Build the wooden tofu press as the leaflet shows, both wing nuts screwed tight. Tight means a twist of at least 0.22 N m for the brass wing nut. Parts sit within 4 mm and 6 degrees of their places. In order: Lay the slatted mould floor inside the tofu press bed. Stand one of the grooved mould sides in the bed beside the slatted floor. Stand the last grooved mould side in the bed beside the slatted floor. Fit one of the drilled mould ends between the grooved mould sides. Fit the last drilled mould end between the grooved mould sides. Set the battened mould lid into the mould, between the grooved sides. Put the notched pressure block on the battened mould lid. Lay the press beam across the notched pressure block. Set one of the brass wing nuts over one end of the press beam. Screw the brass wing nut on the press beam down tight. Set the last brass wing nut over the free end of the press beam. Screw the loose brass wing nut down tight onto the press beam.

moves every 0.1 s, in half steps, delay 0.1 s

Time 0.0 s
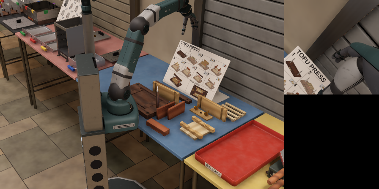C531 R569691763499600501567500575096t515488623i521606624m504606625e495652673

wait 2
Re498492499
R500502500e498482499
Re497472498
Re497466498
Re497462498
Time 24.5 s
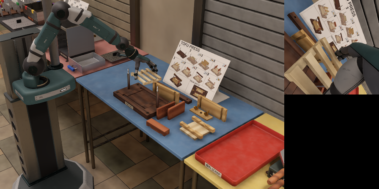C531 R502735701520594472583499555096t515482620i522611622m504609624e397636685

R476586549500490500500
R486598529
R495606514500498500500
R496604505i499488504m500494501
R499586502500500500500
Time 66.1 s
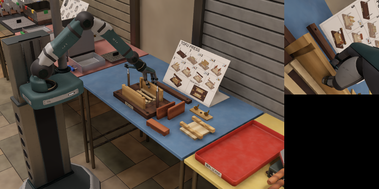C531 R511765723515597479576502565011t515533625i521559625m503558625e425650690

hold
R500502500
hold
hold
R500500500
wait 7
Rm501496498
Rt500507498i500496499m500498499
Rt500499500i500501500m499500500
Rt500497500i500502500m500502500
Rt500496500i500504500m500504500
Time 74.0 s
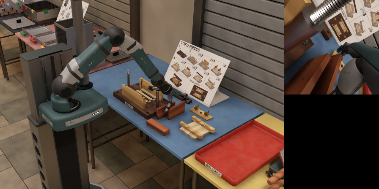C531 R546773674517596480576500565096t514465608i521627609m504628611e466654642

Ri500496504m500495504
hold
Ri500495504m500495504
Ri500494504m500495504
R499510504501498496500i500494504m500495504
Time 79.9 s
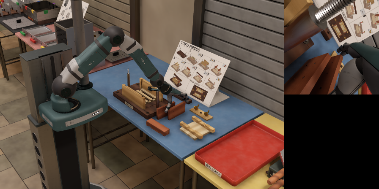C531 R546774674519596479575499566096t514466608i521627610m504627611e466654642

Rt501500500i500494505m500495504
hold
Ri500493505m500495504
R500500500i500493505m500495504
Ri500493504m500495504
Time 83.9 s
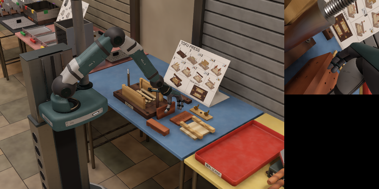C531 R547775674520596480575499566087t515464607i521566626m505567625e466654643

Ri500494500m500495500
Ri500494500m500495500
Ri500494500m500495500
Ri500494500m500495500
Ri500494500m500495500
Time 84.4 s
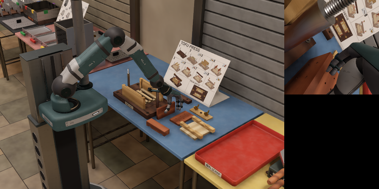C531 R547775674520596480575499566080t515464607i521558626m505560626e466654643

Ri500494500m500495500
Ri500495500m500495500
Rm500494500
Rt500502501i500496498m500499499
Rt500505504i499494497m500499498
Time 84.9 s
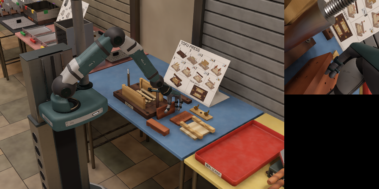C531 R547775674520596480575499566071t515464607i521550625m505552625e466654643

Rt500504504i500501500m500499500
Ri500503501
hold
hold
hold
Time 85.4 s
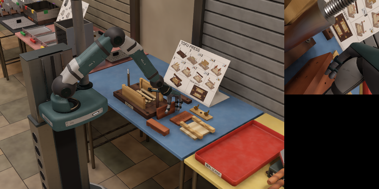C531 R547775674520596480575499566067t515468611i521550625m505551625e466654643

Rt500499499
Rt500499498i500497499m500498499
Rt500502501i500494498m500497498
Rt500505503i499493497m500496498
hold
hold
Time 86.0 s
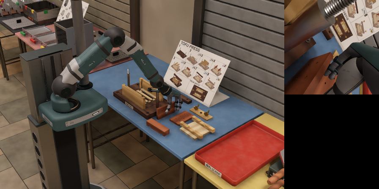C531 R547775674520596480575499566060t515471612i520544623m505548624e466654643

Rt500502501
Rt498501500i501507502m499507502
Rt502497498i502537506m499537505
Rt500494497i502567497m499568495
Rt500494496i500569488m500569486
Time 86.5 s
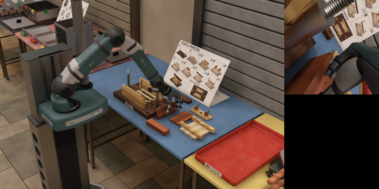C531 R547775674520596480575499566079t515472612i521564627m503568628e466654643

hold
Ri499523487
Ri500510493m501507495
Rt499500500
Rt501500500
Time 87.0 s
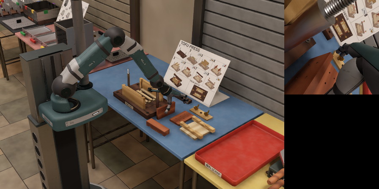C531 R547775674520596480575499566096t515467609i521625611m504626612e466654643

hold
Rt501499500
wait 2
R500476500
R500454500
R498438499
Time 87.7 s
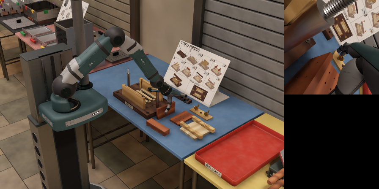C531 R547774674519596480575499566096t515466609i521627610m504628611e466653642

R498442499
R500462500
R500484500
hold
hold
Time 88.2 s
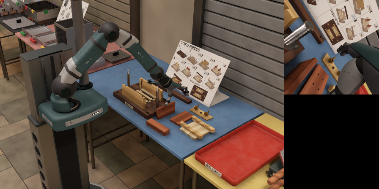C531 R546762674520596480575499566096t515466609i521627610m504628611e460647640

R498480499
R498456499
R500430500
R501414498
R506406495502504501500
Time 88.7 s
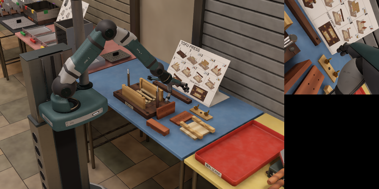C531 R546752674520596480575499566096t515466609i521627610m504628611e454641638

R512408487506510502500t500503503i500494505m500493505
R526424474512520501500t500510508i500488509m500487509
R537444463516528502500t500513508i500488509m500488509
R543464457519532501500t500510506i500487508m500488508
R543478455519532501500t500506503i500488507m500488507
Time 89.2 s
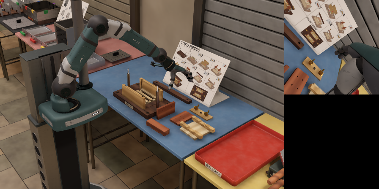C531 R552733668516598486584494553096t515476616i521616618m504616620e450637633

R541488453519532501500t500503502i500488506m500488505
R540490452520532500500t500503502i500488504m500488503
R539490450520532500500t500505503i500489502m500489501
R539490450520532500500t500508504i500488501m500489500
R539490447520530500500t500512504i500489500m500489500
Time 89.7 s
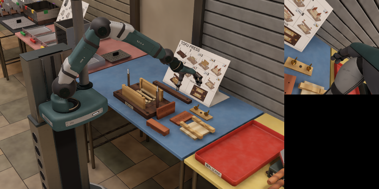C531 R562729657513599500596488526096t515483621i521597626m505598626e454639629

R537490446520530497500t500513503i500490500m500489500
R536490444520530497500t500510501i500491499m500488499
R534490443521530498500t500513500i500490499m500488499
R535490442521530498500t500511500i500489500m499488500
R534490440521530498500t500512500i500488500m499488500
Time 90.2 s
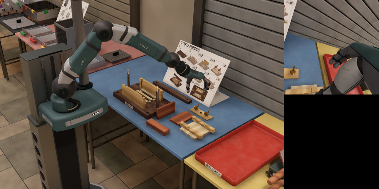C531 R571727645515598513599485499068t515499624i521582625m505582625e456640625

R532490439521530498500t500512500i500495500m500495500
R530490438521530495500t500511500i500495500m500495500
R530490438521530495500t500511500i500497500m500498500
R529490437521530495500t499500500i500499500m500499500
R527492436522530494500t500504499i500496499m500498499
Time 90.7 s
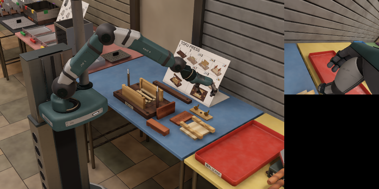C531 R580724631523594526594485469039t515517624i521571625m504571625e460643620

R528490434522530494500t500504500i500499500m500499500
R526490434522530494500
R524492433522528494500t500504500
R522492429522528494500t500504500i500497500m500499500
R522490429522528494500t500501500i501500500m500501500
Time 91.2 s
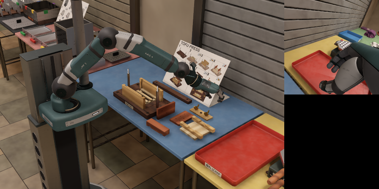C531 R587722613537585537580490441032t515522624i521570625m504569625e463646614

R520490428523528492500t500501500i500501500m500501500
R519492430523528492500
R515492442518524493500
R510496453514518495500
R504498474
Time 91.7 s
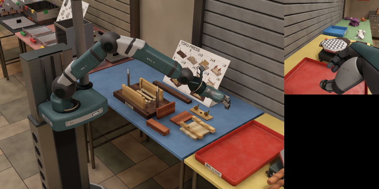C531 R593719597551575542564499423031t515524624i521570625m504570625e465648608

R501498488
hold
hold
hold
B495500500
B486500500
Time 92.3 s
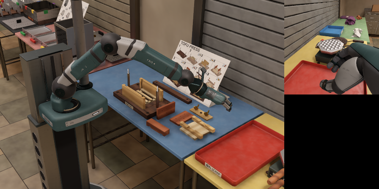C531 R593719595553574542562500422031t515524624i521570625m504570625e465649608

B475500500
B465500500
B456500500
B448500500
B441500500
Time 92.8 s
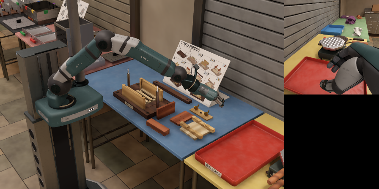C531 R583719608553574542562500422031t515524624i521570625m504570625e453649623

B436500500
B431500500
B429500500
B427500500
B428500500
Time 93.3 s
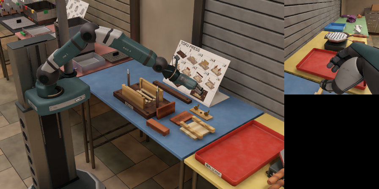C531 R564719632553574542562500422031t515524624i521570625m504570625e436649645

B431500500
B435500500
B440500500
B446500500
B454500500
